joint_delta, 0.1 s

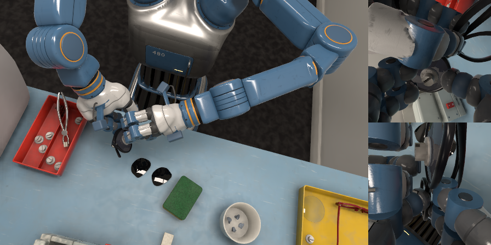R joints -22 37 -19 82 24 55 61, 567 -37 141, 13 48 -86, 42 -82 -39, 0, tips 0 -11 115, 15 9 120, -16 8 120. L joints 44 66 78 100 -59 23 -19, 592 -2 160, 46 -81 -36, -22 29 -93, 22, tips 0 23 108, 15 -21 109, -16 -23 110. Torso joints 141. Camera 774 71 719, -39 5 -92, -22 96 14

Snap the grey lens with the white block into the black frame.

R500500500500500500500501t500511492i501491496m498487493 L502498502501502501500501t500500500i500499500m500500500
